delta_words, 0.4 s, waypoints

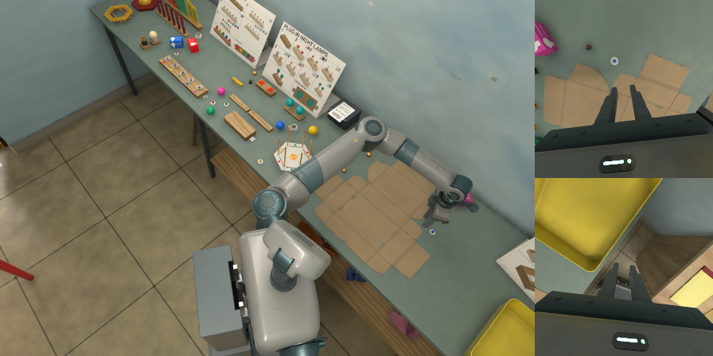R 706 1181 -25, 0 100 0, -32 0 -95, 25. L 633 1254 572, 0 100 0, -36 0 -93, 29. Base. Camera 1364, 1 85 52, 100 -1 0

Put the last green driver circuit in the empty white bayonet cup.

R left 1 up 1 away 1 tipaway 0 L left 1 away 1 tipaway 0 B509476485
